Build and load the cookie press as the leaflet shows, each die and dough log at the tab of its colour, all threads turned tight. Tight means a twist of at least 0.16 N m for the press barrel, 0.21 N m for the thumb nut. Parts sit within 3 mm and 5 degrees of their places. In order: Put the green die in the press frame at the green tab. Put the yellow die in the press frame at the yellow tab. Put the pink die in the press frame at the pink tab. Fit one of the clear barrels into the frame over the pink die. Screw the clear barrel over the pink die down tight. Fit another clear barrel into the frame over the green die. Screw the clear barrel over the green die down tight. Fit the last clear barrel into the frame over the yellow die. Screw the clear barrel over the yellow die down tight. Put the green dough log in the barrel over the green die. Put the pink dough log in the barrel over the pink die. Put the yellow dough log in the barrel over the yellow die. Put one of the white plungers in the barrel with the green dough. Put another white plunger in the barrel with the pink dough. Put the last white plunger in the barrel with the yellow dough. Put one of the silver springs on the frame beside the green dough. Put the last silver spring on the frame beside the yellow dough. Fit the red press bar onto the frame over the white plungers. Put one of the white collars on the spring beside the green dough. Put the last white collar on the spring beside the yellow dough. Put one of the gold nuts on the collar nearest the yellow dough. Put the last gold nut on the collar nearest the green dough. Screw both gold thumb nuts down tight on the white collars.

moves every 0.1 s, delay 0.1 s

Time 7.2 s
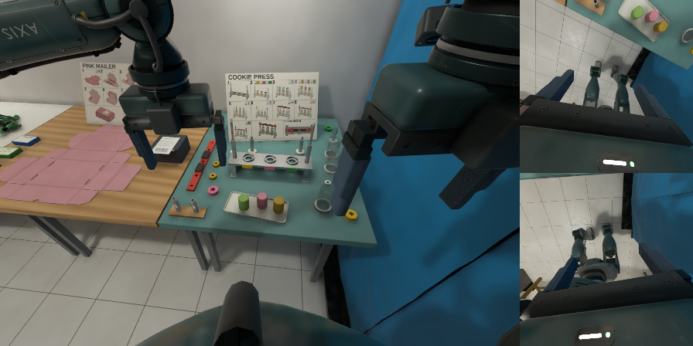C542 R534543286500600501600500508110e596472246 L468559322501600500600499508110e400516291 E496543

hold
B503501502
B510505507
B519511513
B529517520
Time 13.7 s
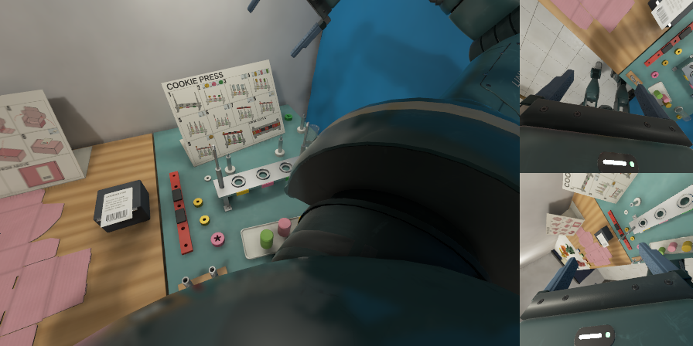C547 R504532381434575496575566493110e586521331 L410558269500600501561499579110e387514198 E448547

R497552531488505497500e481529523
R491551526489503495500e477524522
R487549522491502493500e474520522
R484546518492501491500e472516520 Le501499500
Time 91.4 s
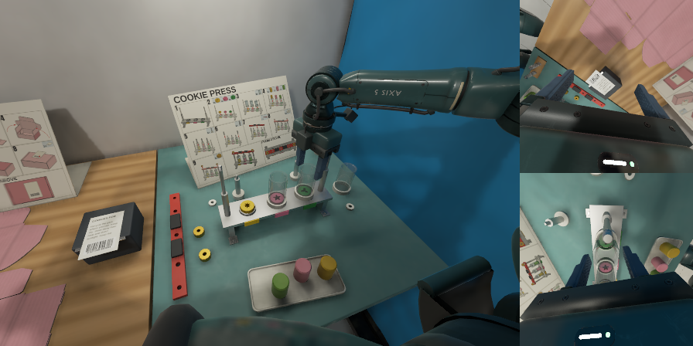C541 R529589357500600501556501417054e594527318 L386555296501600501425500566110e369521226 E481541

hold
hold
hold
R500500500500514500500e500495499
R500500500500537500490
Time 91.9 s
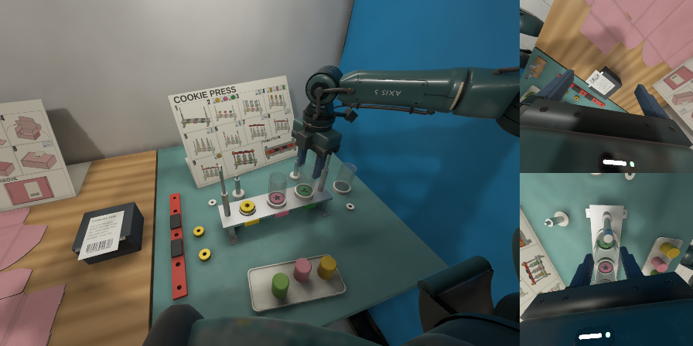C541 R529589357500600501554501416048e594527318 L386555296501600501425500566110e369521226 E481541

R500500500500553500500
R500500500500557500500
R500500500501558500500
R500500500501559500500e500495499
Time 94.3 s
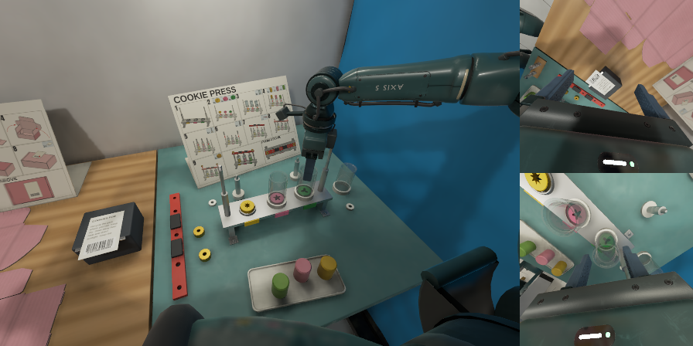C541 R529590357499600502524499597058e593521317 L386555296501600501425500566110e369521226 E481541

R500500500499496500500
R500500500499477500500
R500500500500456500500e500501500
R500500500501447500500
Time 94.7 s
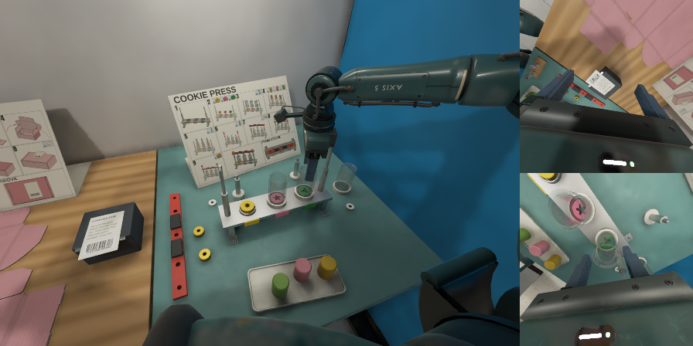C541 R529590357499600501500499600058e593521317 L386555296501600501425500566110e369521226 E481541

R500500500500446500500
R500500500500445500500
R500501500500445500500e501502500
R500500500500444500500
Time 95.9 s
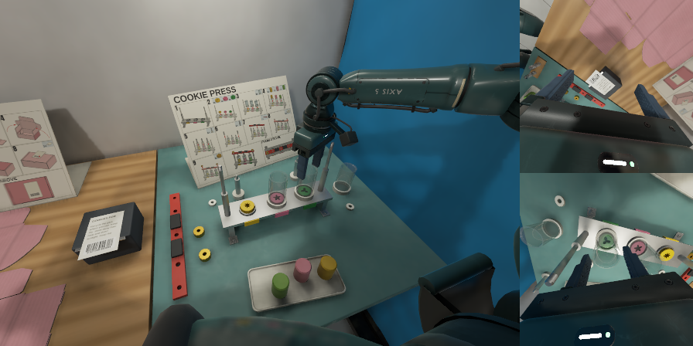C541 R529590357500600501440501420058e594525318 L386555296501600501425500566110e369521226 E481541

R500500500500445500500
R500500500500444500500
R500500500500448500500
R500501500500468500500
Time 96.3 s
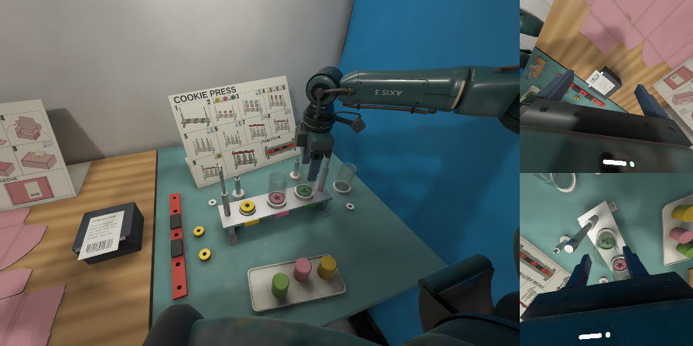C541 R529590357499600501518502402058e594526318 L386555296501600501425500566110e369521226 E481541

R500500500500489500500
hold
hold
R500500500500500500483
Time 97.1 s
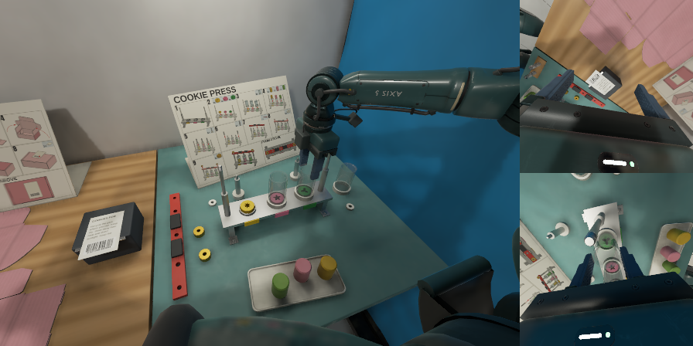C541 R529590357499600502536502407048e594527318 L386555296501600501425500566110e369521226 E481541

R500500500500523500500e499496500
R500500500500542500490
R500500500500551500500
R500500500500553500500
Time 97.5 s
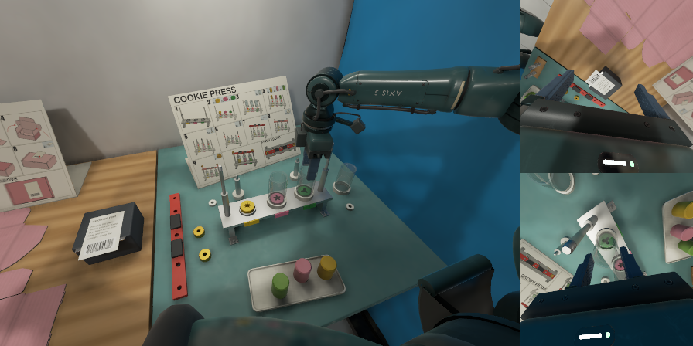C541 R529590357499600501495501400048e594526318 L386556296501600501425500566110e369521226 E481541

R500500500500553500500e500496499
R500500500500553500500
R500500500500553500500
R500500500500552500500e499497500
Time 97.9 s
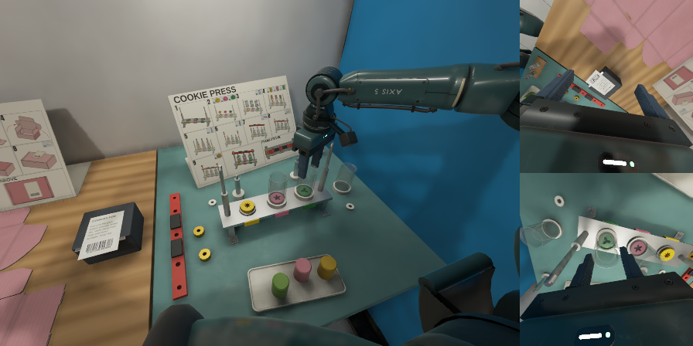C541 R529590357500600501425501434048e594525318 L386555296501600501425500566110e369521226 E481541

R500500500500553500500
R500500500500553500500
R500500500500553500500e500496499
R500500500500553500500
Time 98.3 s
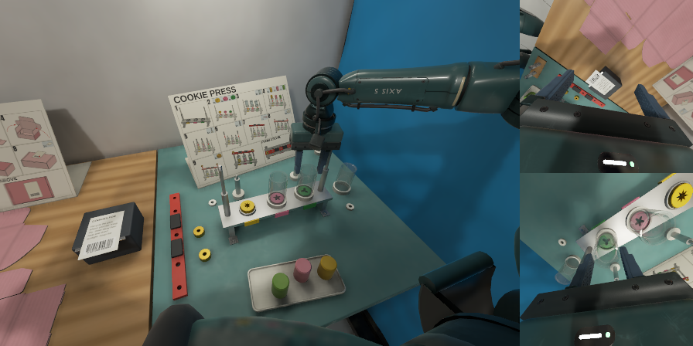C541 R529590357500600501400500508048e593524318 L386555296501600501425500566110e369521226 E481541

R500500500500553500500
R500500500500553500500e500496499
R500500500500553500500
R500500500500549500500
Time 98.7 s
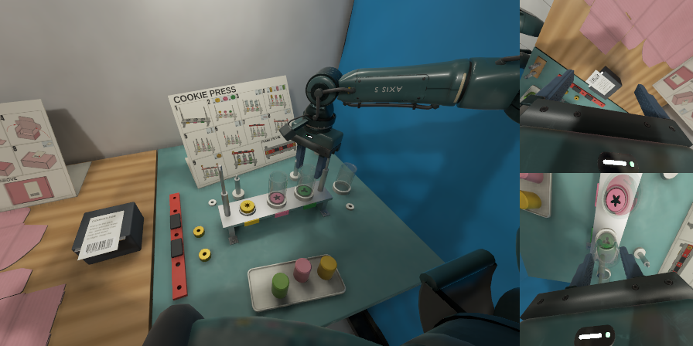C541 R529590357499600501436499577048e593522318 L386555296501600501425500566110e369521226 E481541

R500500500500531500500
R501500500500512500500
hold
hold
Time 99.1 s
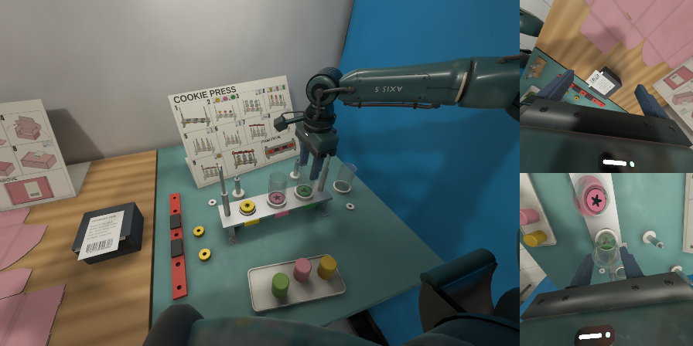C541 R529590357499600501467499595048e593522317 L386555296501600501425500566110e369521226 E481541

R500500500500502500510
hold
hold
hold
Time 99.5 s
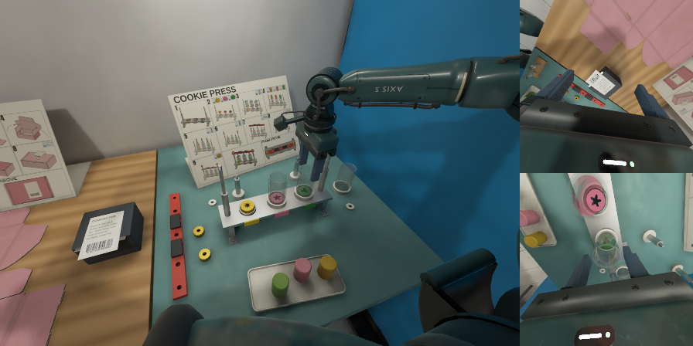C541 R529590357499600501469499595058e593522317 L386555296501600501425500566110e369521226 E481541

R500499500
R500491500
R500483503
R500480516
R500481530e485491507
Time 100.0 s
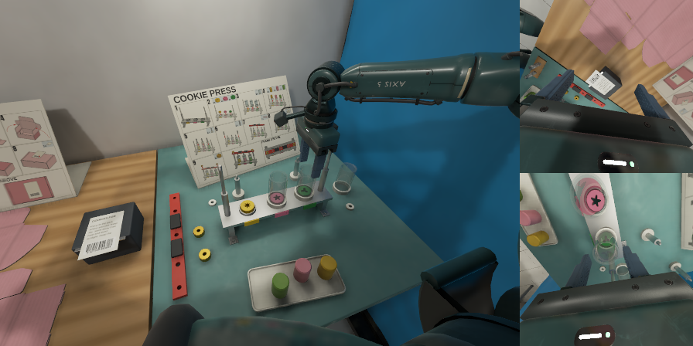C541 R529586357499600501469499595058e593521317 L386555296501600501425500566110e369521226 E481541

R502489540
R506497544
R515502542
R523502537
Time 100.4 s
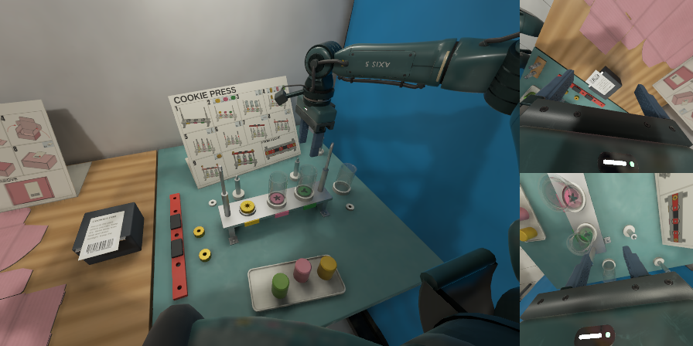C541 R530581373499600500469499595058e585520321 L386556296501600501425500566110e369521226 E481541

R534502523
R542502509
R546502498501500499500
R544501491
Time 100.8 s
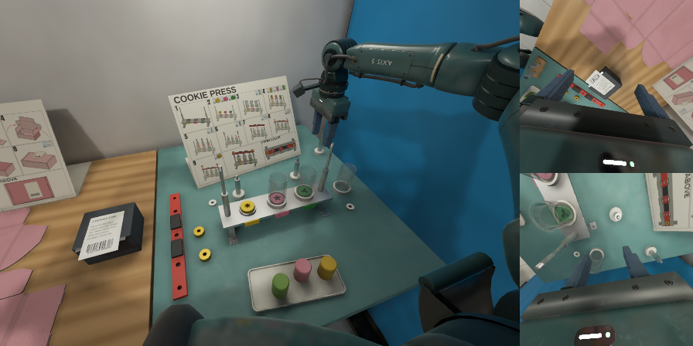C541 R544582384499600501469499595058e586523321 L386556296501600501425500566110e369521226 E481541

R536501490
R526500491
R514500495
hold
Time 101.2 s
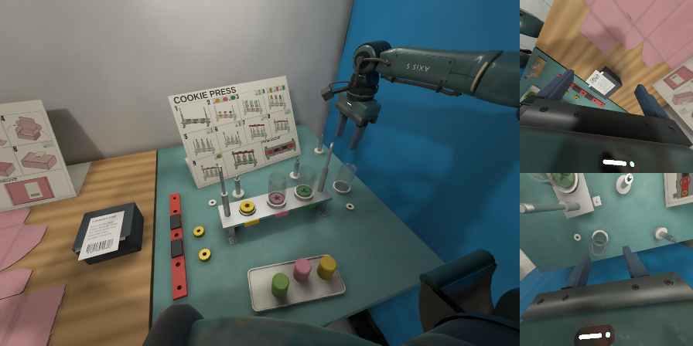C541 R560582381500600502469498595058e598524315 L386556296501600501425500566110e369521226 E481541

hold
hold
B498503500
B492509500
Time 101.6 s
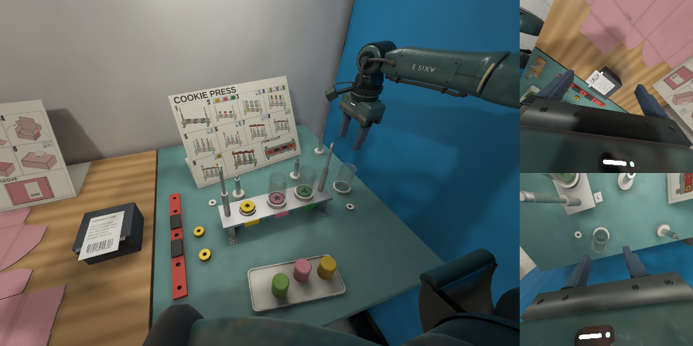C541 R561582380500600501469499595058e598524314 L386556296501600501425500566110e369521226 E481541

B485517500
B480522499
B481521499
B487515500
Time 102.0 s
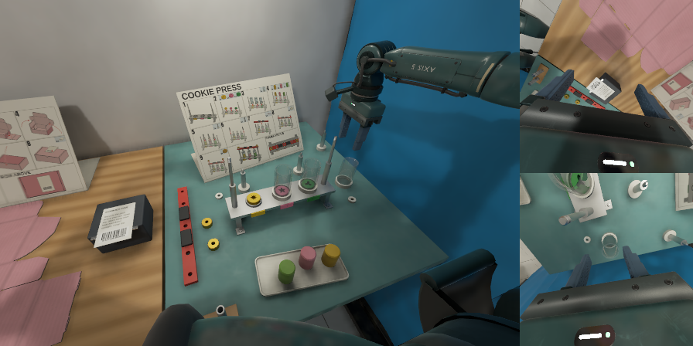C541 R561582380500600501469499595058e599524316 L386556296501600501425500566110e370521227 E481541

hold
hold
hold
hold
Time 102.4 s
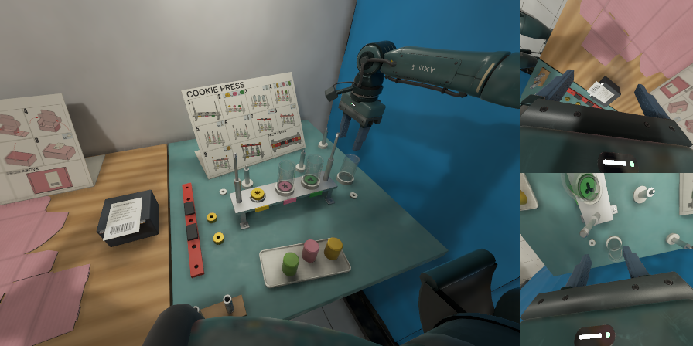C541 R561582380500600501469499595058e598524314 L386556296501600501425500566110e369521225 E481541

hold
hold
hold
R504503503500486500505
R508506506500471500500
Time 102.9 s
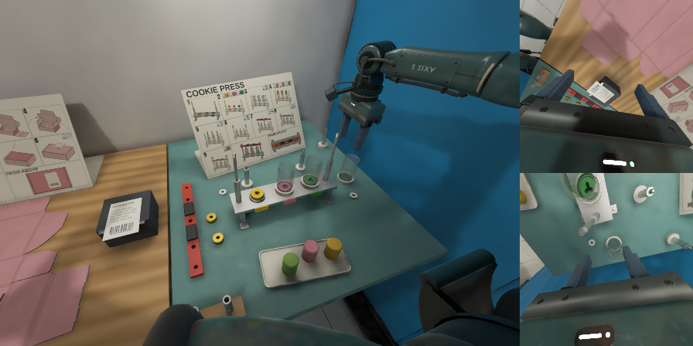C541 R561582380500600501469499595058e598524314 L386556296501600501425500566110e369521226 E481541

R512509509500461500500
R513510510500454500500
R513511509500452500500
R512512509500451500500
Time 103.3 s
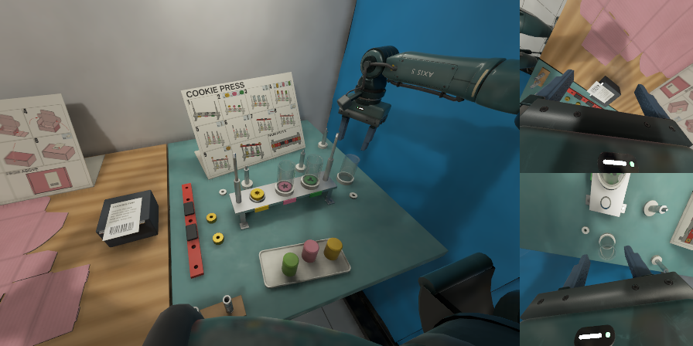C541 R565586384500600501424499565063e598527315 L386556296501600501425500566110e369521226 E481541

R511514508500451500500e497505503
R509516507500451500500e497504502
R507517505500451500500
R504518503500453500500
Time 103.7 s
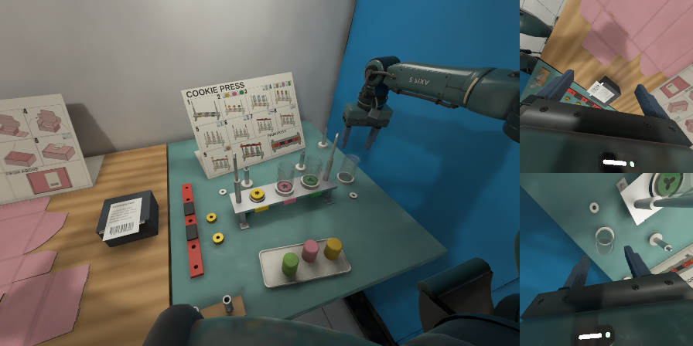C541 R570592387500600501400500496063e596530317 L386556296501600501425500566110e369521226 E481541

R502515501500461500500
R501512501501472500500
R501506500501484500500
hold
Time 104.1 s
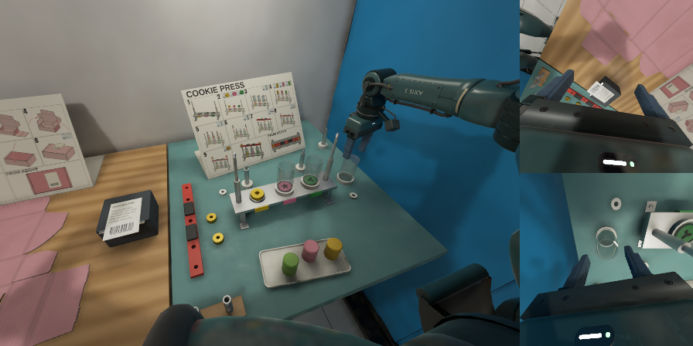C541 R571599388499600501419500442063e596533317 L386556296501600501425500566110e369521226 E481541

hold
hold
hold
R499505500
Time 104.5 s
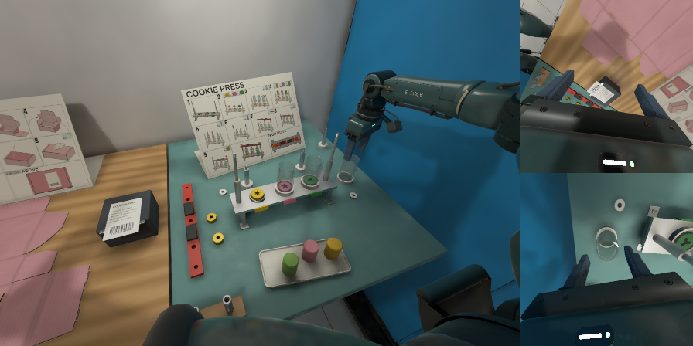C541 R571599388499600502421501438063e596533317 L386556296501600501425500566110e369521226 E481541

R498510500
R499513500
R500512500
R500507500
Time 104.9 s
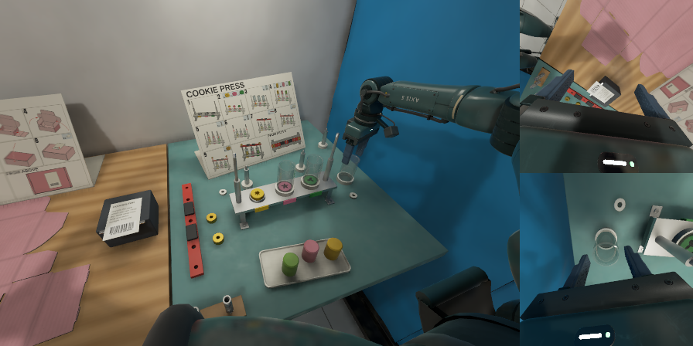C541 R571603388499600501421501438063e596535317 L386556296501600501425500566110e369521226 E481541

hold
hold
R500500500500500500478
hold
hold
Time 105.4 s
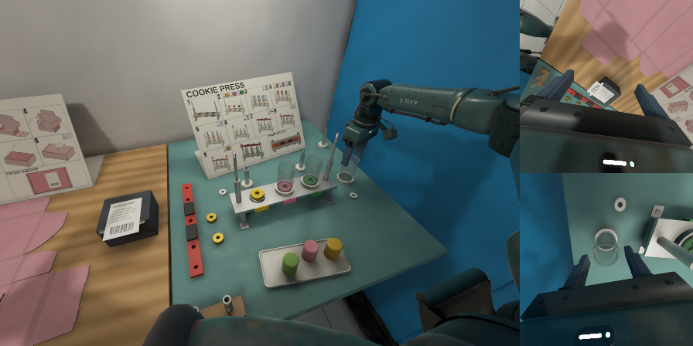C541 R571604388499600502421501438059e596535318 L386556296501600501425500566110e369521226 E481541

hold
hold
hold
hold
R500500500500500500490
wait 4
R497484500500493500500
R493468501499484500500
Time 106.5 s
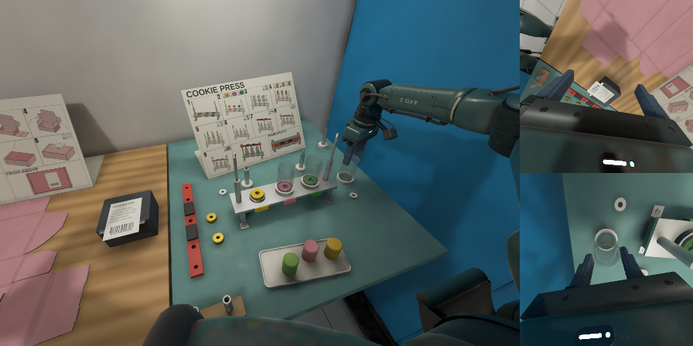C541 R571604388499600502421501438048e596535318 L386556296501600501425500566110e369521226 E481541

R482458503500471500500
R472458504500459500500
R463463505500453500500e480484510
R457470505499452500500e473485513
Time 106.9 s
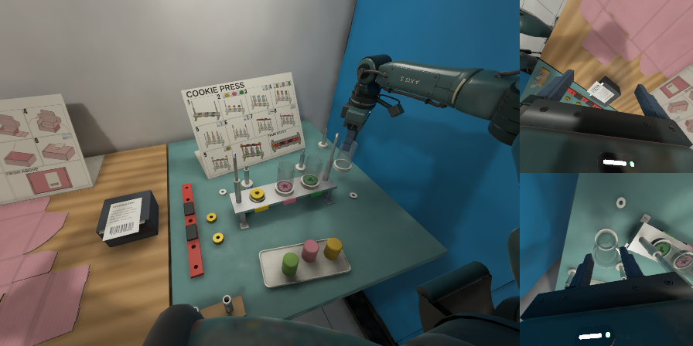C541 R564588389499600501454501411048e593530319 L386556296501600501425500566110e369521226 E481541

R452476504500452500500
R449480501500452501500
R448481497500452501500
R449481492500452500500
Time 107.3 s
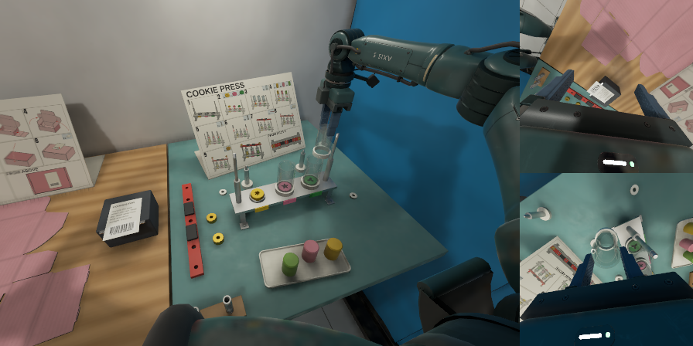C541 R543577390499600501525501403048e581525324 L386556296501600501425500566110e369521226 E481541

R451480486500452500500
R453480480500452501500
R457481473500452501500e488489501
R460482468500452500500e491488499
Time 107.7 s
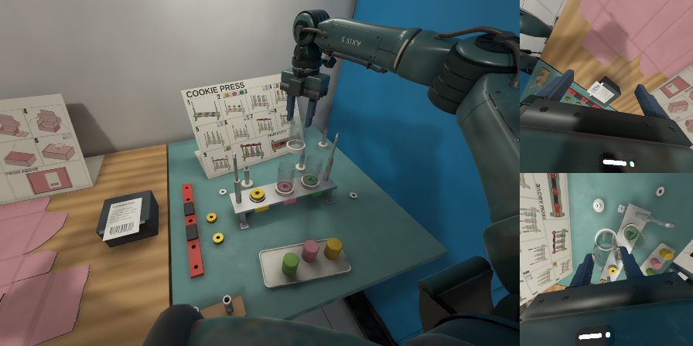C541 R522568384499600501583501445048e571522327 L386556296501600501425500566110e369521226 E481541

R462484464500452500500e493491499
R465490461500453500500e495493499
R469503460500452500500
R473519462499452500500
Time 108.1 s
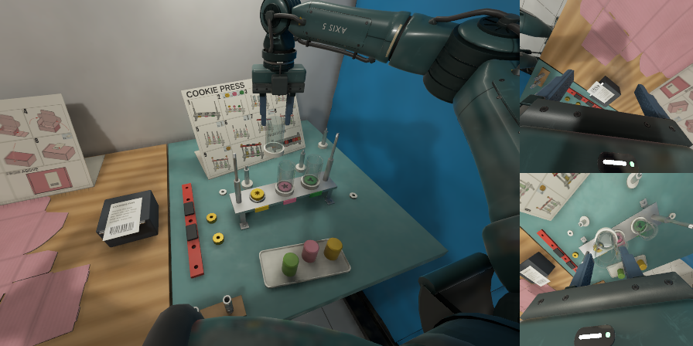C541 R505562368500600501599500514048e568517326 L386556296501600501425500566110e369521226 E481541

R481536472499453500500
R488545482499457501500
R494543490499474500500
R498532496500492500500
